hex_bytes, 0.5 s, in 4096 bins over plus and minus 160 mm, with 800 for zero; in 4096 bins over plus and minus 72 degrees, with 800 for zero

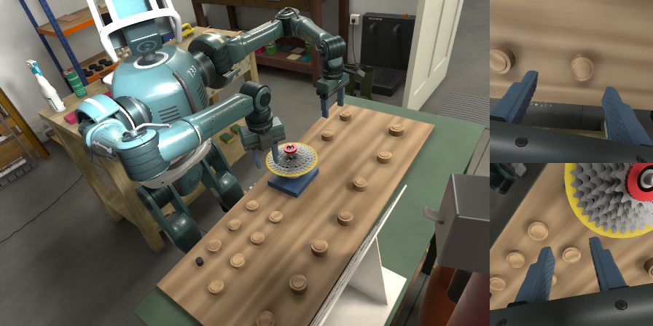R -41 612 709, 1 100 1, 97 -1 24, 39. L 190 645 973, 1 100 0, -73 0 -68, 71. Base. Camera 774, -11 65 75, 99 17 0

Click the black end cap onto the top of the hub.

51A2F29B68067F55EFB4D8008008008008008005A2800800800
